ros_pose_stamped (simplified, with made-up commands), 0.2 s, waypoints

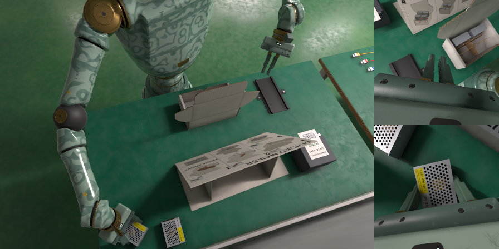R 567 -526 822, 38 17 -91, 42 -91 0, 65. L 408 215 997, 33 -58 -74, -87 -50 0, 10. Base. Camera 681 -401 1737, -33 27 -90, 60 80 3
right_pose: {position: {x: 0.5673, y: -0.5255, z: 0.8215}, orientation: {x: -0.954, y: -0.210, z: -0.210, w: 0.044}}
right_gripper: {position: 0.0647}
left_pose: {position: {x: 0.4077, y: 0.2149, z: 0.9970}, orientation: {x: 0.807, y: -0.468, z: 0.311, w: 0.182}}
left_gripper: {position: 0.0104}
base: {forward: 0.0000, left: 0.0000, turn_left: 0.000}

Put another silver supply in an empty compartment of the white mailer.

right_pose: {position: {x: 0.5662, y: -0.5260, z: 0.8320}, orientation: {x: -0.954, y: -0.210, z: -0.210, w: 0.044}}
right_gripper: {position: 0.0515}
base: {forward: 0.0001, left: -0.0002, turn_left: 0.000}
